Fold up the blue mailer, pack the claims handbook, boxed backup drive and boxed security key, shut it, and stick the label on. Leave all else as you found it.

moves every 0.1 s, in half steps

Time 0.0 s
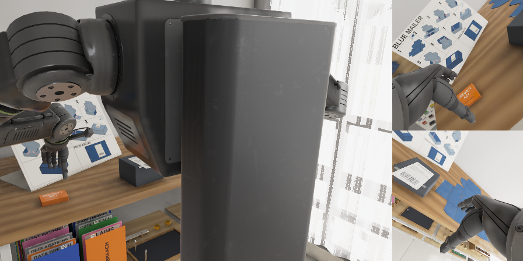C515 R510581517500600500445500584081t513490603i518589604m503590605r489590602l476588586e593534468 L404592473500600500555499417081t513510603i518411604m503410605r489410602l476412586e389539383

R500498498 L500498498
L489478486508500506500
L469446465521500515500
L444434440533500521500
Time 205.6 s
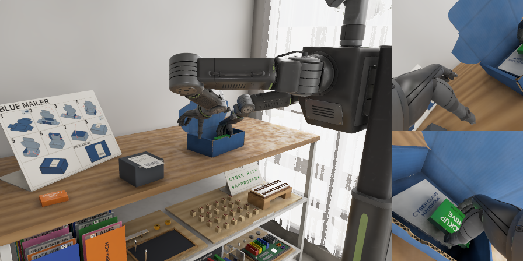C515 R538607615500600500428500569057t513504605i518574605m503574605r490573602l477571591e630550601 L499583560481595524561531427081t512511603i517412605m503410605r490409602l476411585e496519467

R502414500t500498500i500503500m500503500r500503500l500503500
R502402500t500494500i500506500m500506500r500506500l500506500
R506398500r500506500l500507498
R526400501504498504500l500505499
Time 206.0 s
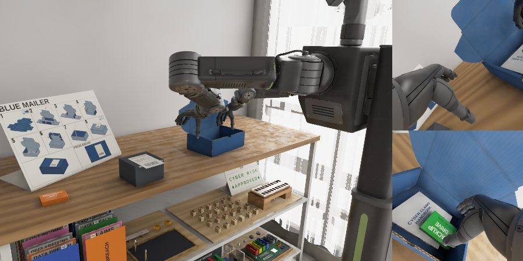C515 R538590615499600500428499569067t513499605i518580605m503579605r490579602l477578590e632543604 L497582559480595524560531427081t512511603i517412605m503410605r490409602l476411585e496518465

R554408500508498508500t499498500l500503499
R592434502512500512500r500501500l500501500e597474532
R620460503513500515500l500501499
R638486505513500515500
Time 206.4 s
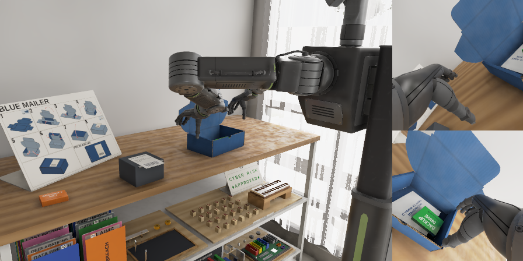C515 R553579616492599508428489568069t512498605i518580605m503580605r490580602l477579590e646539609 L497582559480595524560531427081t512511603i517412605m503410605r490409602l476411585e496518465

R642500504513500515500
R644508504513500515500
R642512502513500515500
R642516504513500515500
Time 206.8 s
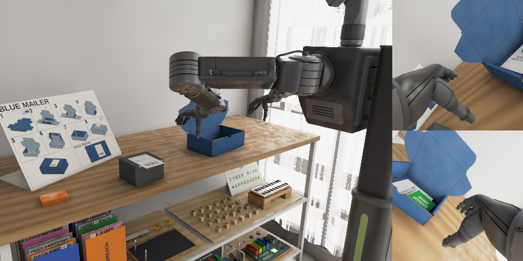C515 R577580617482597516430476567069t512498605i518580605m503580605r490580602l478578590e673538608 L497582559480595524560531427081t512511603i517412605m503410605r490409602l476411585e496518465

R632518503513500515500
R594514502
hold
R514502499
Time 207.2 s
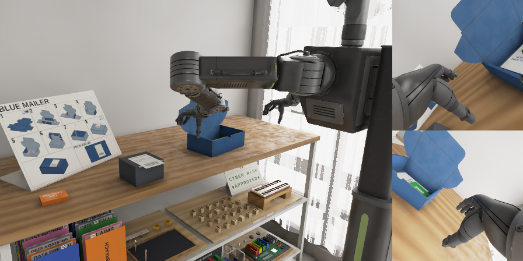C515 R592582617477595521431469565069t512498605i518580605m503580605r490580602l478578590e692534601 L498582559480595524560531427081t512511603i517412605m503410605r490409602l476411585e496518465

hold
hold
hold
hold
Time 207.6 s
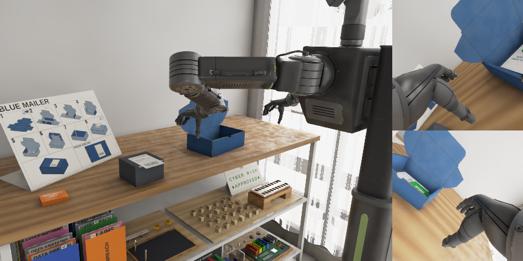C515 R592582617477595521431469566069t512498605i518580605m503580605r490580602l478578590e693534601 L498582559480595524560531427081t512511603i517412605m503410605r490409602l476411585e496518465

hold
L500498496
hold
hold
hold
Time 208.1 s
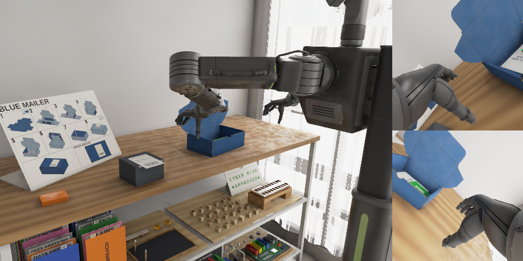C515 R592582617478595521431469566069t512498605i518580605m503580605r490580602l478578590e693534601 L497582559480595524560531427081t512511603i517412605m503410605r490409602l476411585e496518465

B500501501
B502507506
B506519514
B510534525
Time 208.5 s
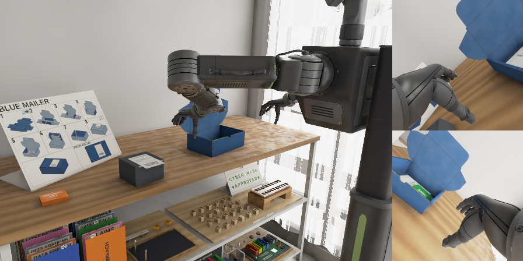C515 R585582615476595520429469564069t512498605i518580605m503580605r490580602l478578590e687534601 L492582554479595523562531428081t512511603i517412605m503410605r490409602l476411585e494518461

B513546534
B515554540
B516559543
B515560544
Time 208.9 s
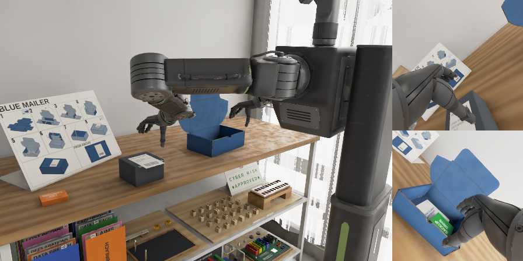C515 R546582598475595517422469555069t512498605i518580605m503580605r490580602l478578590e654534597 L462583526477595521571531436081t512511603i517412605m503410605r490409602l476411585e477518437

B514556542
B513549537
B511539529
B508526519
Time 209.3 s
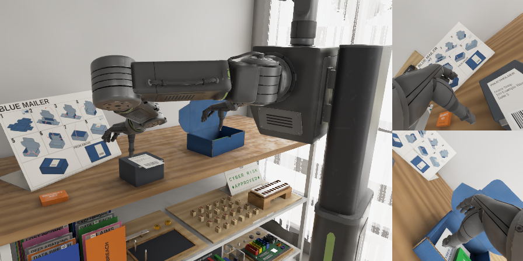C515 R518582580473595515417469547069t512498605i518580605m503580605r490580602l478578590e622534590 L440583500475595519577531444081t512511603i517412605m503410605r490409602l476411585e464518412

B504511509
hold
hold
hold
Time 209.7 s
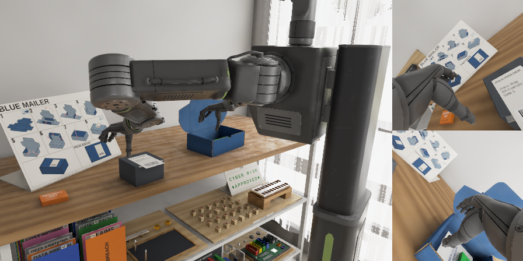C515 R517582580473595514417469546069t512498605i518580605m503580605r490580602l478578590e618534589 L441582500474595518577531444081t512511603i517412605m503410605r490409602l476411585e462518408

hold
hold
hold
hold
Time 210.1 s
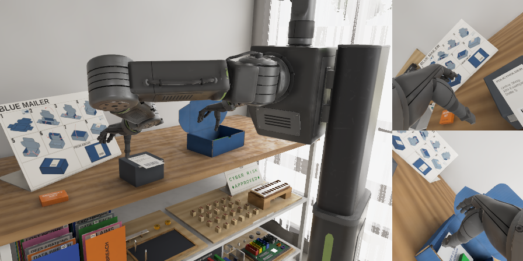C515 R516582580473595515417469546069t512498605i518580605m503580605r490580602l478578590e618534589 L439582499475595518577531444081t512511603i517412605m503410605r490409602l476411585e462518408

hold
L465492479494508496500t500498501i500501500m500501500r500502501l500501501
L428490459488516490500t500493502i500504501m500502500r500504501l500502501
L396502442487522485500t500499500i500501500m500501500
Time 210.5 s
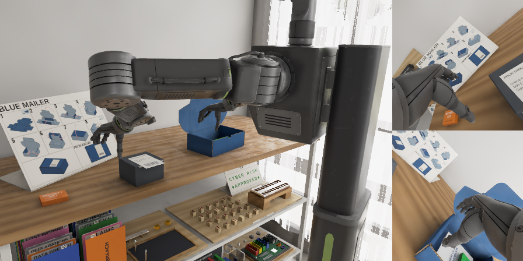C515 R516582580473595515417469546069t512498605i518580605m503580605r490580602l478578590e618534589 L432582495479597515575526439081t512508604i517417606m503411605r490411602l476413586e463516405

L388520436487522485500t500494502i500502501m500502501r500504500l500503502e511486474
L386538436487522485500t500499500i501497499m500503500r500501500e502498496
L390548440487522485500t500496501m500503500r500503500l500501500e493508516
L394556442487522485500t500501500r500501500e487516538
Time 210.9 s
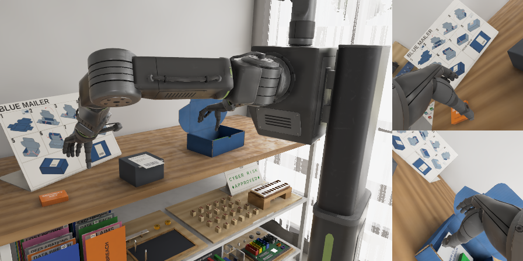C515 R516582580473595515417469546069t512498605i518580605m503580605r490580602l478578590e618534589 L413589485491599508567512427079t512506604i518416606m503414605r490414602l476416588e464515403

L398562446486522487500t500500501i500499500r500503500l500501501e484546543
L410574452486522489500t500502500i500501500m500502500r500501500l500495498e484568553
L425584461486522489500t500499500r500502500l500498499
L455568474492516492500t500493502i500504501m500503501l500502501
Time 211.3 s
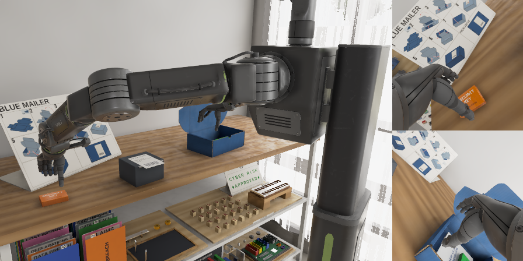C515 R516582580473595515417469546069t512498605i518580605m503580605r490580602l478578590e618534589 L397602477499600501558501418078t512506604i518417606m503415605r490416602l477415587e462524412

Lt500498500i500501500m500501500l500503502
Lt500495501i500503500m500503500
Lt500491502i500505501m500504500
Lt500502499i500499499m500501500
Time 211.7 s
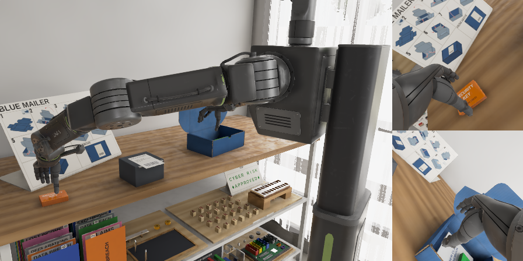C515 R516582580473595515417469546069t512498605i518580605m503580605r490580602l478578590e618534589 L396605476500600500556500417066t512498606i518421606m503419605r490417602l476417589e462529415

Lt500502500i500499500m500501500
Lt500498500i500502500m500501500
L502500500t500503499i500499500m500499500
L504500500i500498499
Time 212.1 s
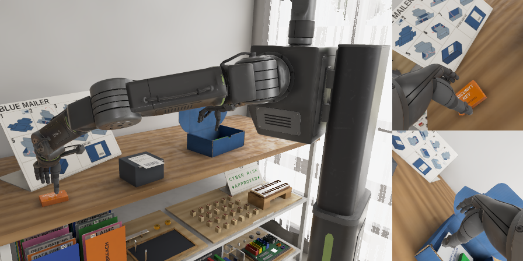C515 R516582580473595515417469546069t512498605i518580605m503580605r490580602l478578590e618534589 L396605476500600500556500417068t512500606i518420606m503419605r490417602l476417588e462530415

L504500500i500497499
hold
hold
L500518498
L498536496
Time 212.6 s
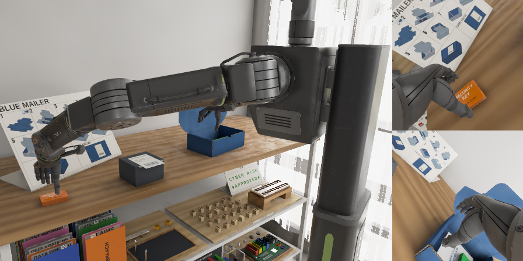C515 R516582580473595515417469546069t512498605i518580605m503580605r490580602l478578590e618534589 L396606476500600500556500417073t512504605i518418605m503418605r490417602l476417588e462530415

L498548496498500500500
L500546496
L502530498
hold
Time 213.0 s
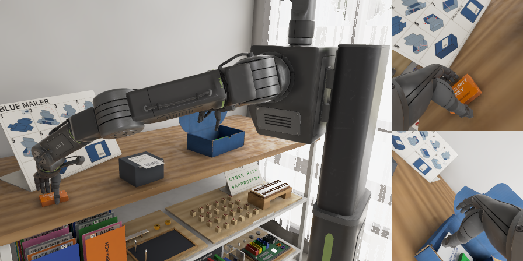C515 R516582580473595515417469546069t512498605i518580605m503580605r490580602l478578590e618534589 L396614475500600500556499417073t512504605i518418605m503418605r490417602l476417588e462536419

hold
hold
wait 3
L500496498
hold
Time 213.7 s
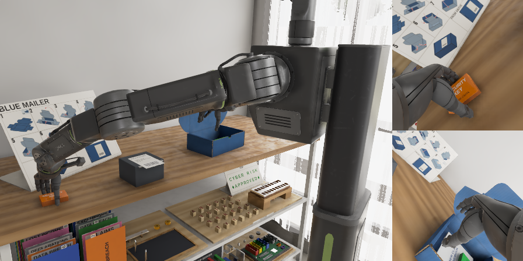C515 R516582580473595515417469546069t512498605i518580605m503580605r490580602l478578590e618534589 L396614475500600499556499417073t512504605i518418605m503418605r490417602l476417588e462536419

hold
hold
Lt500498500i500503500m500503500r500502500l500501501
Lt500493500i500509500m500508500r500508500l500506503
Lt500489500i500512500m500512500r500511500l500510503
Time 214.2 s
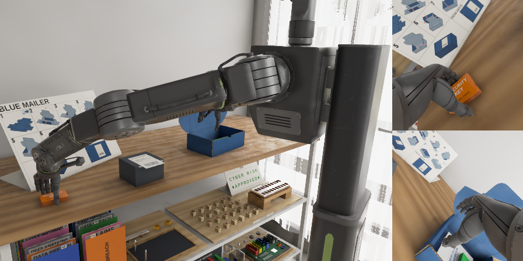C515 R516582580473595515417469546069t512498605i518580605m503580605r490580602l478578590e618534589 L396614475500600499556499417064t512500605i518423605m503423605r490422602l476421590e462536419

Lt500490500i500512500m500512500r500511500l500511502
Lt500490500i500512500m500512500r500511500l500511501
Lt500490500i500505500m500505500r500510500l500505500
Lt500502500i499500500m500500499r500505500l500506500
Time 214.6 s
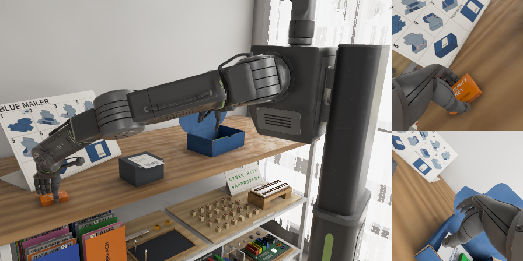C515 R516582580473595515417469546069t512498605i518580605m503580605r490580602l478578590e618534589 L396614475500600499556499417047t513493605i518433605m503433606r490434603l476432592e462536419

Lt500495500i500502500m500500499r500501500
Lt500488499i500506499m500502499r500501499
Lt501483498i500509499m500504500r500503499
hold
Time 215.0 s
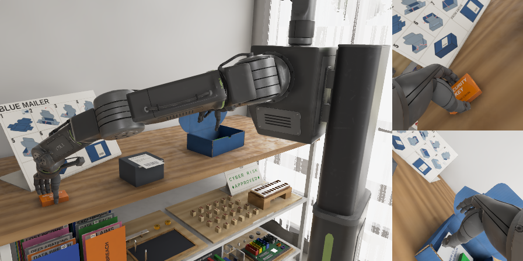C515 R516582580473595515417469546069t512498605i518580605m503580605r490580602l478578590e618534589 L396614475500600499556499417046t513491605i518433605m503433605r490434602l476436592e462536419

Lt501484498i500510499m500506500l500502500
Lt500484498m500506499
hold
hold
L504482500
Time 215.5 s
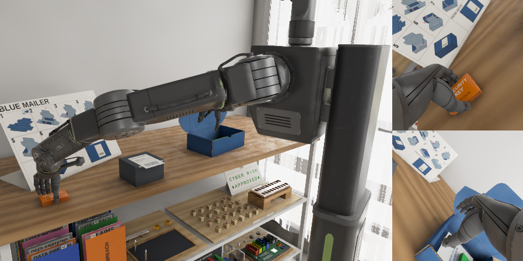C515 R516582580473595515417469546069t512498605i518580605m503580605r490580602l478578590e618534589 L396614475500600499556499417045t513492605i518434605m503434605r489434602l476438592e462536419

L504462500
L502438500
L504418500
L516404503e499434466
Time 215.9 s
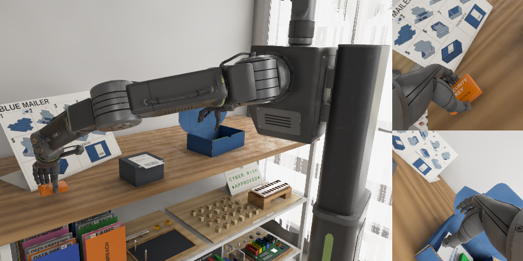C515 R516582580473595515417469546069t512498605i518580605m503580605r490580602l478578590e618534589 L396604475500600499556500417045t513492605i518434605m503434605r489434602l476438592e462530415

L534396507
L565406515
L595420522
L617438529
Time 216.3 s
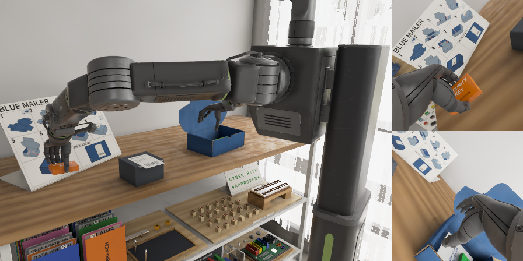C515 R516582580473595515417469546069t512498605i518580605m503580605r490580602l478578590e618534589 L407588478499600499556500417045t513492605i518434605m503434605r489434602l476438592e463518406

L625452531
L617466531
L601476526
L565486517
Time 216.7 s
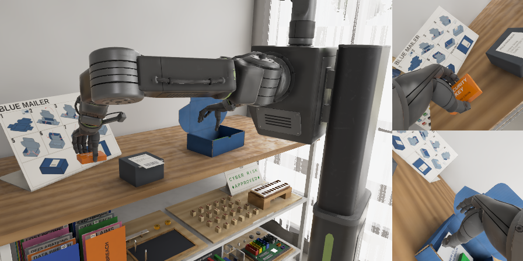C515 R516582580473595515417469546069t512498605i518580605m503580605r490580602l478578590e618534589 L426582483499600499556500417045t513492605i518434605m503434605r489434602l476438592e466514399

L534492507
Lt499483498
L504500500
hold
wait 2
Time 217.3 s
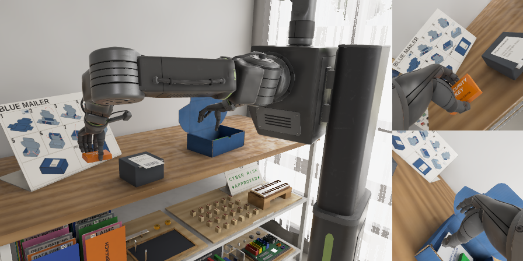C515 R516582580473595515417469546069t512498605i518580605m503580605r490580602l478578590e618534589 L428582483500600499556499417045t513492605i518434605m503434605r489434602l476438592e467514398

hold
L504500500
hold
hold
L502498498
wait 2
B500497499
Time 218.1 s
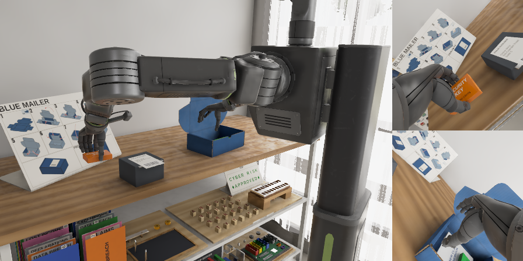C515 R516582580473595515417469546069t512498605i518580605m503580605r490580602l478578590e618534589 L428582483500600499556499417045t513492605i518434605m503434605r489434602l476438592e467514398

B500489497
B501477494
B502464491
B502453488
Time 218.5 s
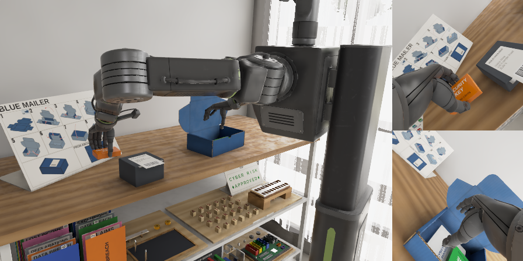C515 R524582590473595516418469548069t512498605i518580605m503580605r490580602l478578590e625534596 L435583495500600500554500416045t513492605i518434605m503434605r489434602l476438592e471514407

B501445485
B501439484
B502436483
B502435483
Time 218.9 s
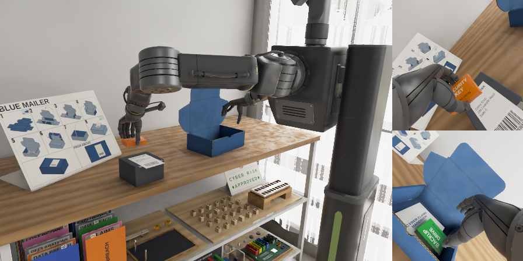C515 R546582614474595517420469552069t512498605i518580605m503580605r490580602l478578590e645534614 L452582524500600499550499414045t513492605i518434605m503434605r489434602l476438592e483514433

B502437483
B502442484
B502449486
B501458489
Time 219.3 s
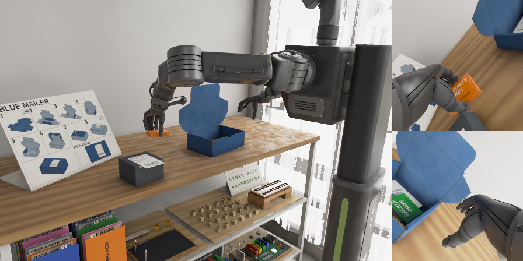C515 R567582636475595517422469555069t512498605i518580605m503580605r490580602l478578590e666534632 L469582550500600499546499411045t513492605i518434605m503434605r489434602l476438592e495514458

L498500494502500500500 B501468492
B501481495
hold
hold
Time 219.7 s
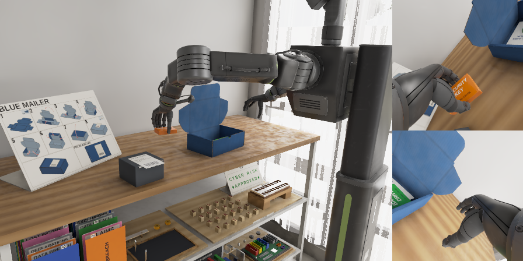C515 R572582641475595518423469556069t512498605i518580605m503580605r490580602l478578590e674534638 L473582557500600499545500411045t513492605i518434605m503434605r489434602l476438592e501514466

hold
hold
hold
hold
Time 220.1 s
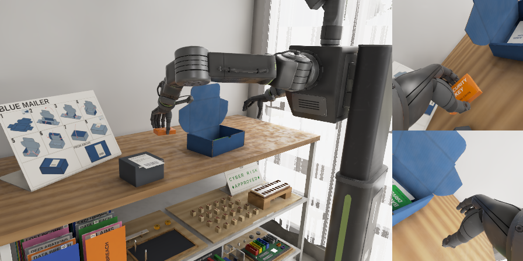C515 R572582641475595518423469556069t512498605i518580605m503580605r490580602l478578590e674534638 L473582556500600500545500411045t513492605i518434605m503434605r489434602l476438592e500514466

hold
hold
L532478489500516500500
L569460483500532500500
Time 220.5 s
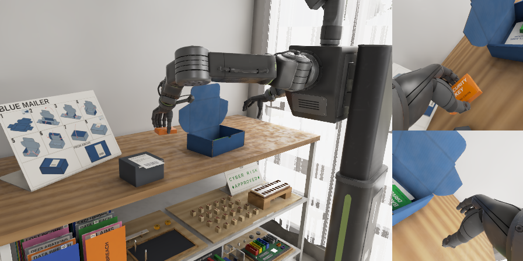C515 R572582641475595518423469556069t512498605i518580605m503580605r490580602l478578590e674534638 L475581555500600500541500409045t513492605i518434605m503434605r489434602l476438592e501514466

L601460480500544500500t499483498i499510498m501506498r501502500
L617474485500548500500
L622492493500550498500
L624502503500550498500
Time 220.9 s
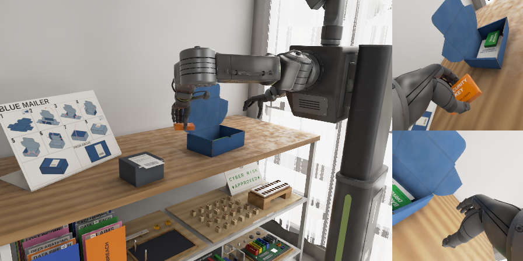C515 R572582641475595518423469556069t512498605i518580605m503580605r490580602l478578590e674534638 L495577553499600500514500401045t512492605i517435605m504434604r490434602l476438592e504514458

L623510519500550498500e491496518
L619514535500550498500e480492547
L610516554500550498500e469486577
L597516572500550498500
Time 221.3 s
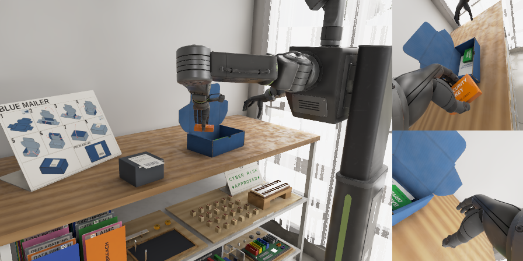C515 R572582641475595518423469556069t512498605i518580605m503580605r490580602l478578590e674535638 L514579560500600500485500401045t512492605i517435605m504434604r490434602l476438592e501513464

L577516591500550500500
L556518604500550500500t501482498i500508499
L534518613500550500500
L517516619500548500500
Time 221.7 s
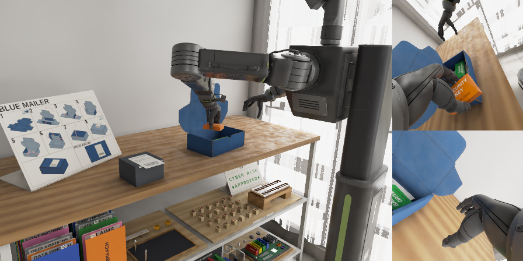C515 R572582641475595518423469556069t512498605i518580605m503580605r490580602l478578590e674534638 L523582577499600499456499410045t512492605i517435605m504434604r490434602l476438592e496512486

L499516620502548500500
L489516618502546498500
L486518594502540498500
L490518564504528498500
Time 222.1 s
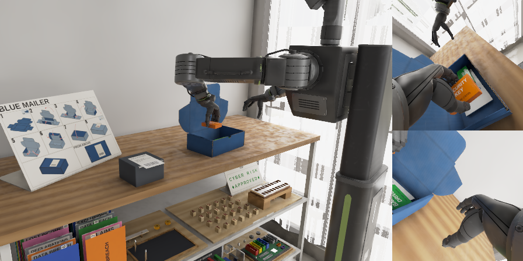C515 R572582641475595518423469556069t512498605i518580605m503580605r490580602l478578590e674534638 L521585596500600499435499424045t512492605i517434605m504434604r490434602l476438592e498520508

L495514532504516500500
hold
hold
Lt502482498i499509499r500502500
